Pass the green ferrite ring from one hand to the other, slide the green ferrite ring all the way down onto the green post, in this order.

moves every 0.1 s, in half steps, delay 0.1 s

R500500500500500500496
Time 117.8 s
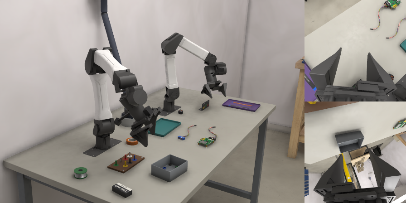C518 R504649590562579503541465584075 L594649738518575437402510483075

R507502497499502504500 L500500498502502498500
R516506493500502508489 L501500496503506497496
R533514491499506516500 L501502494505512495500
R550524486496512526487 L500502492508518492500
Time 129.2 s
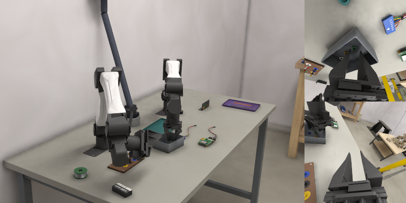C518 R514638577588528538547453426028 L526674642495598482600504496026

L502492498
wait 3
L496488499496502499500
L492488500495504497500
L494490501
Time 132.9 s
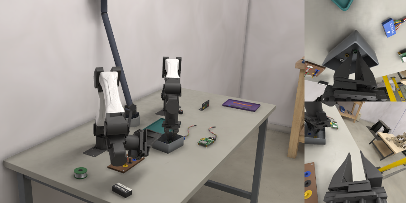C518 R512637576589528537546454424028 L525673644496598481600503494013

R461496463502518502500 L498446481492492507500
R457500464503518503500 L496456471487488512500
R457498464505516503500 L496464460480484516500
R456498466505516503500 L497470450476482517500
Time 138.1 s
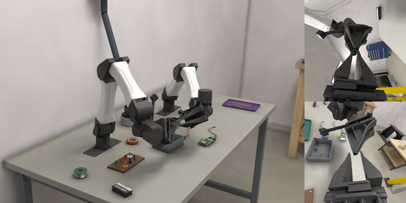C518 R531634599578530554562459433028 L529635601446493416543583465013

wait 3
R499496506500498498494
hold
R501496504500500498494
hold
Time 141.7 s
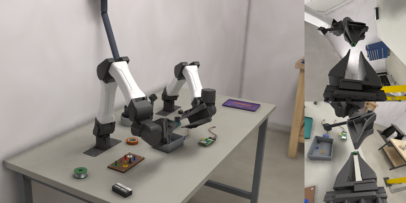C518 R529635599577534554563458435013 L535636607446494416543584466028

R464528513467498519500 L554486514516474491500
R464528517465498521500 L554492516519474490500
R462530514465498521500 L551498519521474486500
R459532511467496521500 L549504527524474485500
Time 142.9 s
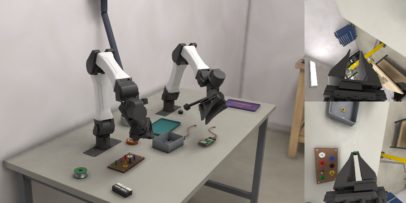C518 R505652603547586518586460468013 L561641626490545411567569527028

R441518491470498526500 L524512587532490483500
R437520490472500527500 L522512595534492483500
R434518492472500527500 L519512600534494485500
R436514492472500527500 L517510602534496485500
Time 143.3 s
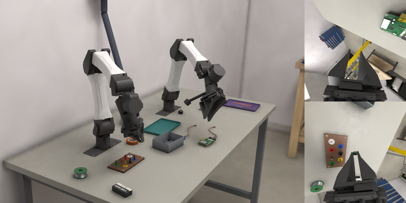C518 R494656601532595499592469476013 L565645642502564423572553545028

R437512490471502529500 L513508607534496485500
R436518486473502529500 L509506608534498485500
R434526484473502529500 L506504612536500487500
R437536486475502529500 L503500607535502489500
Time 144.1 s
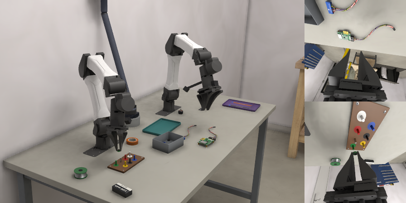C518 R472665595496594466598496480013 L568647679516589457578516561028

hold
L498498510502500498500
hold
hold
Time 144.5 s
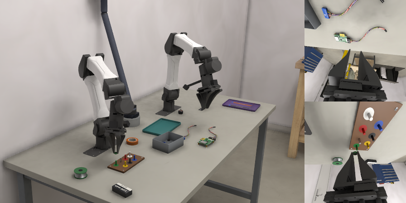C518 R470667595493593464598499479013 L568647682516590460579513561028

hold
R498508500502498500500
R500512498504498501500
R499516494
R498518489
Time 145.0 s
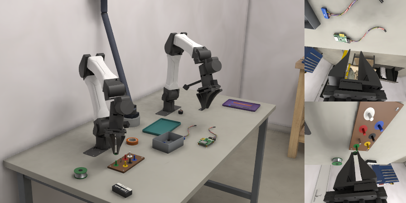C518 R470668594494593465598499480013 L568647682516590460578513561028

R499520485
R501520486
R502518490500500498500
R501512494
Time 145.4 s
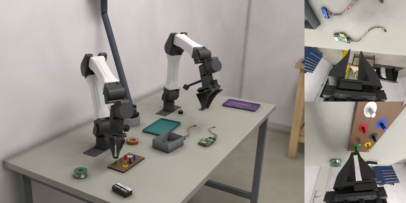C518 R470671591493593465598500480013 L568647682516590460578513561028

hold
hold
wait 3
R498506500
R498508500502500500500
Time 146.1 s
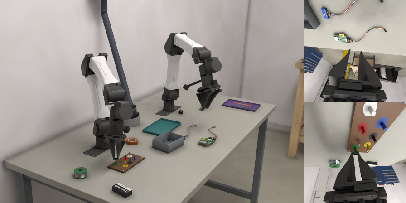C518 R470672591494593465598499480013 L568647683516590460578513561028

R500508500
R500508498
R499508496
R499508496
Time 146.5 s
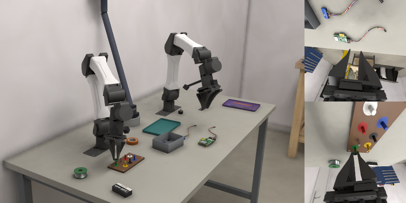C518 R470672590494593465598499480013 L568647683516590460578513561028

R498510498
R498510498
R498510498
R498510498
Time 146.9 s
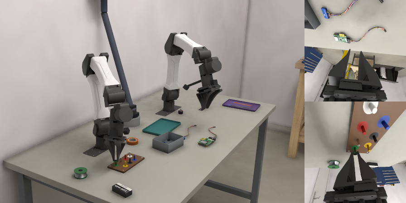C518 R470673589494594465598499480013 L568647683516590460578513561028

hold
R498506498
hold
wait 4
R498508500502500500500
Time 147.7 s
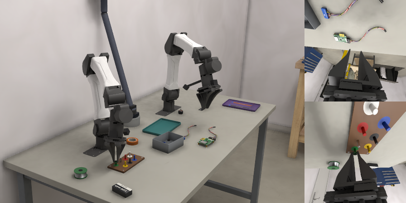C518 R470674589494594466598499480013 L568647683516590460578513561028

R498510502
R500512502
R502512502500498500500
R502514502
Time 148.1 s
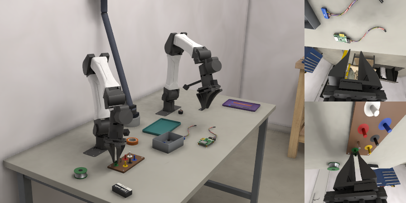C518 R470675589494594466598499480013 L568647683516590460578513561028

R501516504
R501514504
R502510502
R499510504
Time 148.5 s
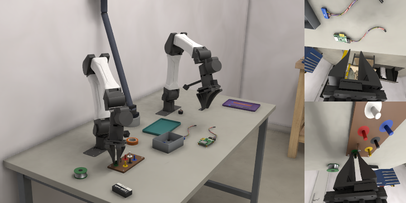C518 R471677589494594466598499481013 L568647683516590460578513561028

R499510504502500500511
hold
R499510506
hold
hold
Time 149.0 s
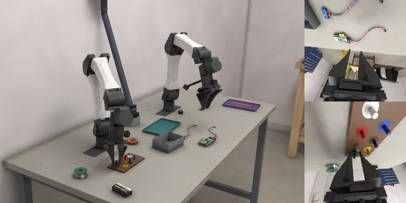C518 R471677589495594466598498481024 L568647683516590460578513561028

hold
R498494502500500502500
R504478499498498500500
R513454497498496500500
R528436494494490499500
R553432499494480499500
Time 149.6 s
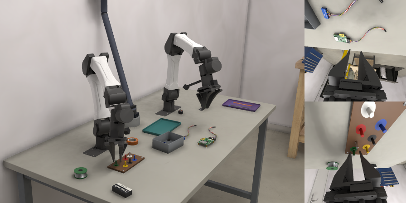C518 R472672590496594466598498483024 L568647683516590460578513561028

R574440510496472499500
R589454522500468502500
R596468529500466502500
R599482542500464502500
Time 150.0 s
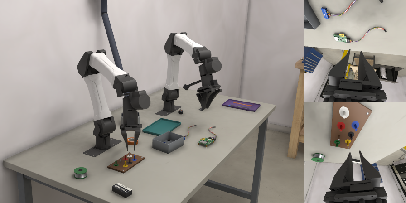C518 R487662592503593464600498503024 L568647683516590460578513561028

R599488552500464502506
R599492562500464502500
R593494569498466502500
R587498578498466502500
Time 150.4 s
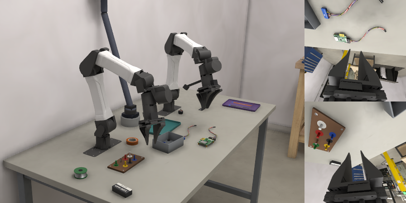C518 R506660603511593466596498528030 L568647683516590460578513561028

R580498583497466503500
R571500589499468504500
R562500593498468502500
R552502597498470502500
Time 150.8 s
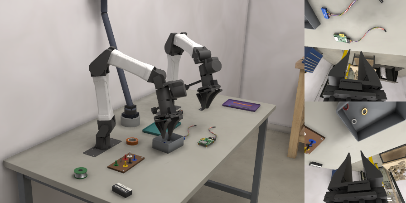C518 R521660619518593469587500549030 L568647683516590460578513561028

R550502601498470502500
R541504601498472502500
R531508595498474500500
R520510576498480502500
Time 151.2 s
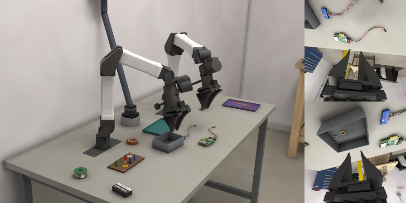C518 R529660639523593472575501566030 L568647683516590460578513561028

R515510554498486502500
R510504531
hold
hold
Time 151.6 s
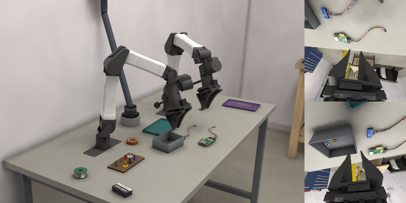C518 R531662648525593474569502572030 L568647683516590460578513561028

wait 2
R505510495
R504522491
R503536495500500500500
R499546496
R498552498
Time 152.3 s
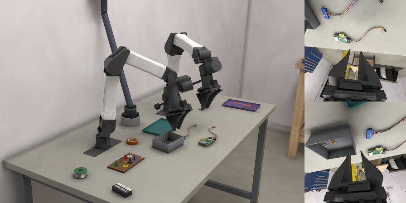C518 R532664648526593474569500572030 L568647683516590460578513561028

R497550497
R497540495
R497530495
hold
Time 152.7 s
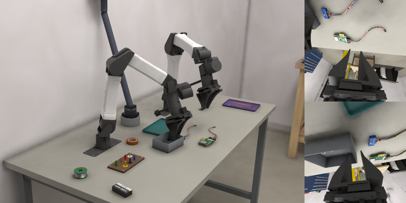C518 R532672648526593474569501572030 L568647683516590460578513561028

R497512497502500502500
hold
R497510497500500502470
hold
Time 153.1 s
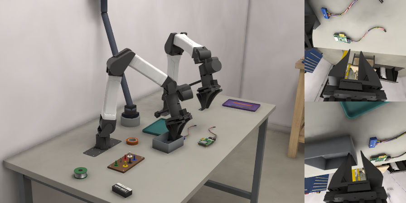C518 R532674648526593475569500572030 L568647683516590460578513561028

hold
hold
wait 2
R498504489500500500500
R500500482
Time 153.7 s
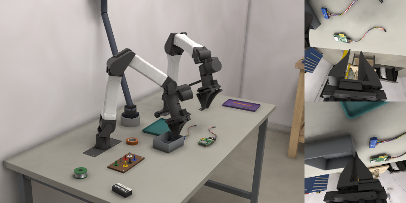C518 R532674648526593475569500572002 L568647683516590460578513561028

R499500465500502498500
R498500451502502498500
R498498434
R499498422
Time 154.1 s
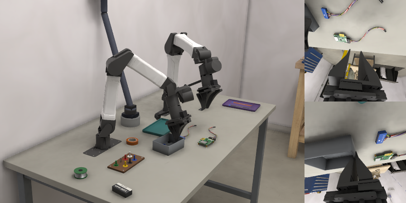C518 R532674641526593475570500572002 L568647683516590460578513561028

R496496415503500497500
R495496409
R498496403
R503496402503500497500
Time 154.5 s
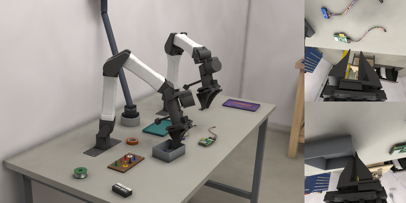C518 R532674624526594476570498571002 L568647683516590460578513561028

R503496402
R505494403501502496500
R507496403
R508496408
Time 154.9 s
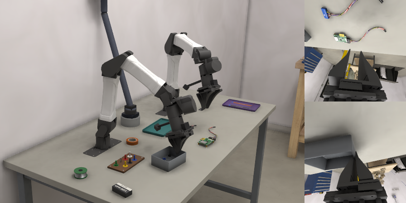C518 R531674606527594478571497570002 L568647683516590460578513561028

R506496417
R505496431
R506496446499500496500
R509496461
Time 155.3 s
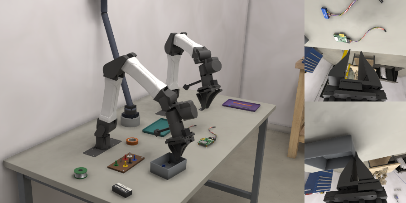C518 R530674593526594478571496570002 L568647683516590460578513561028

R509496475
hold
hold
R508496492498500498526
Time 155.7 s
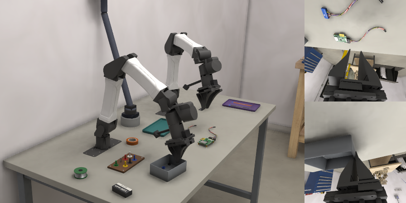C518 R530674590527594478571496570002 L568647683516590460578513561028

hold
R508498492
hold
hold
hold
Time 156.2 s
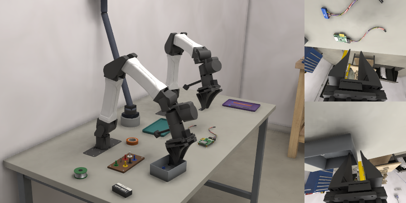C518 R531673589527594478571496570028 L568647683516590460578513561028

R507488495
R507474497498500498500
R505456497
R500440498
R496422499
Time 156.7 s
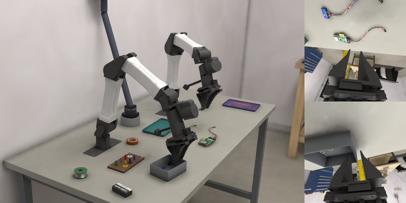C518 R531671589527594478571496570028 L568647683516590460578513561028

R489412504
R481406510
R479410514
R481428510
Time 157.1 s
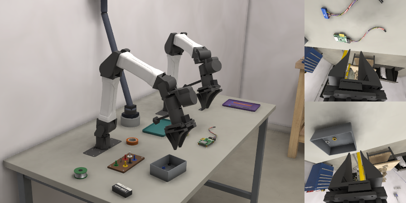C518 R529656591527594478571496570028 L568647683516590460578513561028

R486448507
R493470505
R496482501
hold
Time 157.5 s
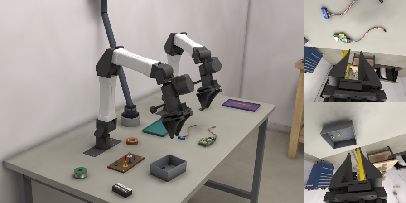C518 R526647592527594478571496570028 L568647683516590460578513561028

hold
hold
hold
hold
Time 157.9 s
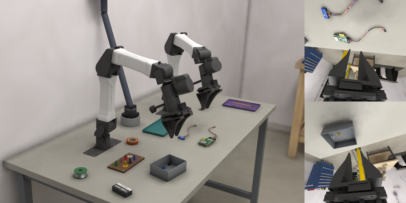C518 R526647592527594478571496570028 L568647683516590460578513561028

hold
hold
hold
hold
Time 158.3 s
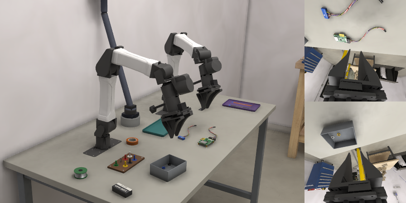C518 R526647592527594478571496570028 L568647683516590460578513561028

done
